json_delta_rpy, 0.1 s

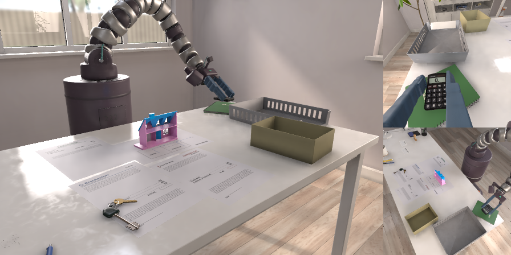R 318 500 69, 79 7 -60, 12 -99 6, 61. Camera 1324 -534 381, -73 60 -31, 64 77 0

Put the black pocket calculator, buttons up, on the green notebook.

{"arm": {"position": {"x": -0.3, "y": 0.6, "z": -8.4}, "grip": 0.43}}
